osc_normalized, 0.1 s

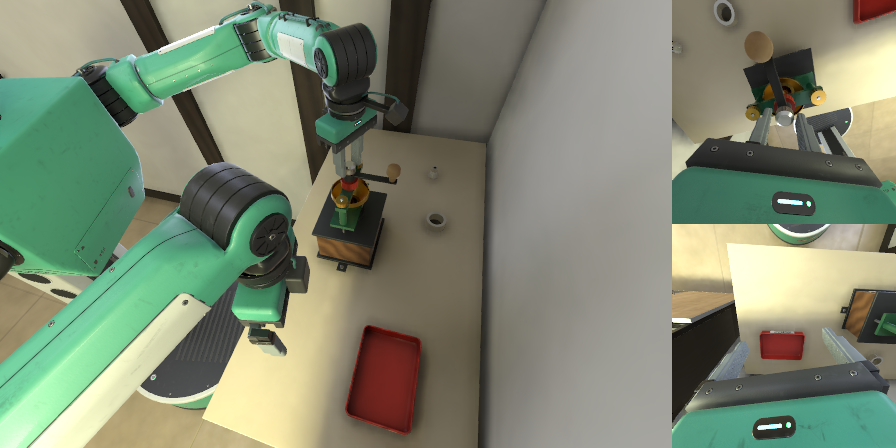R 579 -220 1067, 0 0 -100, 0 100 0, 110. L 655 80 1060, -1 0 -100, -63 -78 1, 36. Base. Camera 688 -379 1474, -9 60 -80, 100 7 -6

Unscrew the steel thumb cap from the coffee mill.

[0.000, 0.000, 0.000, 0.000, 0.000, 0.000, -1.00, 0.000, 0.000, 0.000, 0.000, 0.000, 0.000, 0.35, 0.000, 0.000, 0.000]
